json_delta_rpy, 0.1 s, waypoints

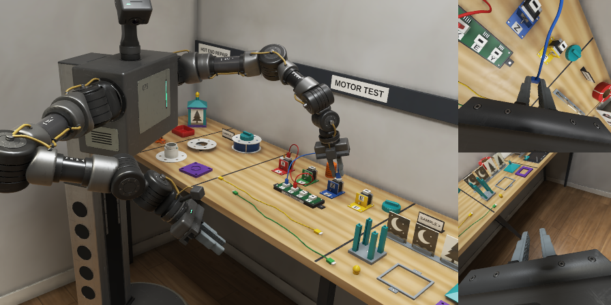R 508 -406 995, 74 20 -64, 26 -97 0, 22. L 716 231 951, 29 14 -95, 95 0 30, 16. Base. Camera 814 -1277 1615, -29 88 -38, 94 33 3

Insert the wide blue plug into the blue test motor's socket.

{"right": {"position": {"x": -0.1, "y": 0.0, "z": 0.0}, "rotation": {"roll": -0.1, "pitch": 0.5, "yaw": 0.1}}, "left": {"position": {"x": -18.0, "y": 59.8, "z": -7.9}, "rotation": {"roll": 16.2, "pitch": 5.1, "yaw": -10.1}, "grip": 0.00}, "base": {"forward": 0.0, "left": 0.0, "turn_left": -0.1}}
